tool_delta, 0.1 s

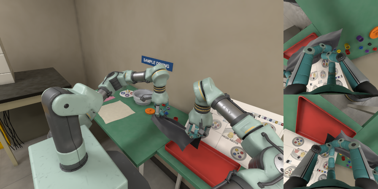R 261 432 478, 10 99 9, -66 0 75, 4, tips 0 3 144, 10 6 140, -12 10 144. L 113 432 647, 10 99 9, -65 0 76, 8, tips 0 -21 132, 9 0 139, -6 2 137. Base. Camera 616, 1 44 90, 100 -3 0

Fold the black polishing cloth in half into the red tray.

R500503499500500500508t500520485i487492492m527482481 L501503500500500500497t500501501i485503491m511501494 B508475501
